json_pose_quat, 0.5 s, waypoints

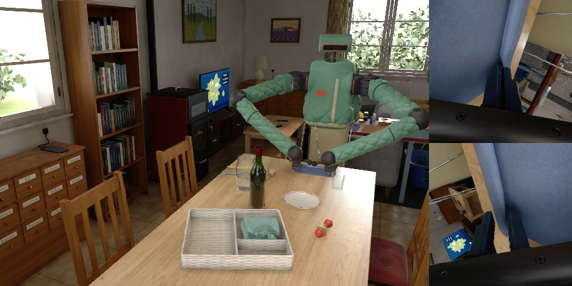R 539 -88 25, -81 -4 -58, 58 3 -82, 18. L 529 98 21, -82 -4 -57, -57 -3 82, 2. Base. Camera 2655 320 811, -87 -40 -30, -42 91 0
{"right": {"position": [0.539, -0.088, 0.025], "rotation": [0.317, -0.614, -0.642, 0.332], "gripper": 0.018}, "left": {"position": [0.529, 0.098, 0.021], "rotation": [0.336, 0.642, -0.612, -0.318], "gripper": 0.002}, "base": [0.000, 0.000, 0.000]}

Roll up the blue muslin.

{"right": {"position": [0.552, -0.087, 0.036], "rotation": [0.257, -0.641, -0.672, 0.266], "gripper": 0.027}, "left": {"gripper": 0.000}}
